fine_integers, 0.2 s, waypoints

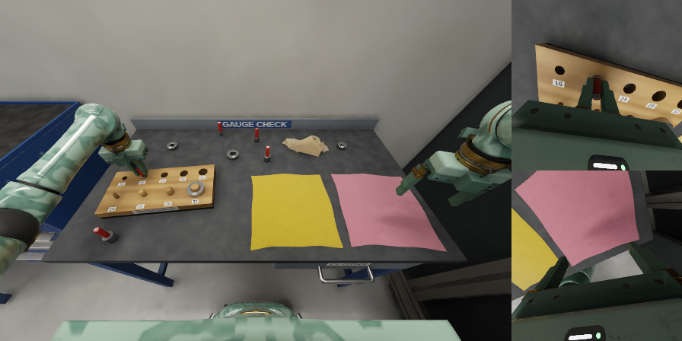R 379 -432 980, -1 -1 -100, -26 -97 1, 110. L 537 405 883, -1 0 -100, 16 -99 0, 14. Base. Head 0 50. Camera 152 0 1347, 64 0 -77, 0 -100 0
37932,-43179,97998,31066,-4035,-98,11000,53717,40539,88292,31302,2523,-102,1427,0,0,0,-11,8714

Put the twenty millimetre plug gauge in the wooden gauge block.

37897,-43235,98021,31171,-3852,-75,11000,53753,40527,88136,31316,2526,-42,21,-31,-32,2,-155,8779
